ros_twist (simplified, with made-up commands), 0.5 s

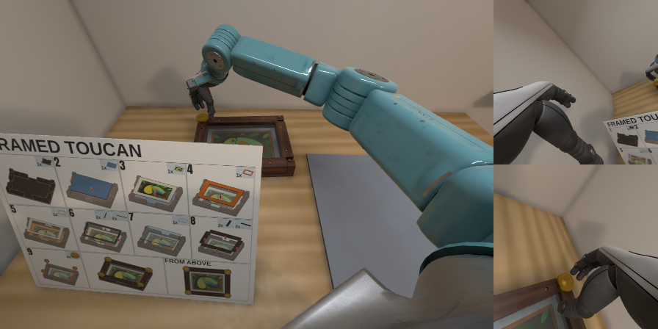R 705 -172 103, 0 0 -100, 98 18 0, 50, tips 15 14 125, 24 80 125, 6 80 126. L 387 190 483, 31 0 -95, -95 0 -31, 96, tips 15 12 123, 21 -106 124, 4 -106 125. Base. Head -28 49. Camera 180 -37 458, 58 -31 -75, -47 -88 0

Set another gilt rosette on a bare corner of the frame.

right_twist: {linear: {x: 0.000, y: 0.000, z: 0.000}, angular: {x: 0.00, y: 0.00, z: 0.00}}
right_gripper: {position: 0.051}
right_thumb: {thumb_x: 0.000, thumb_y: 0.000, thumb_z: 0.000}
right_index: {index_x: 0.000, index_y: 0.000, index_z: 0.000}
right_middle: {middle_x: 0.000, middle_y: -0.002, middle_z: -0.001}
left_twist: {linear: {x: 0.000, y: 0.000, z: 0.000}, angular: {x: 0.00, y: 0.00, z: 0.00}}
left_gripper: {position: 0.096}
left_thumb: {thumb_x: 0.000, thumb_y: 0.000, thumb_z: 0.000}
left_index: {index_x: 0.000, index_y: 0.000, index_z: 0.000}
left_middle: {middle_x: 0.000, middle_y: 0.000, middle_z: 0.000}
cmd_vel: {linear: {x: -0.004, y: -0.009}, angular: {z: -0.068}}
head: {pan: 0.00, tilt: 0.00}
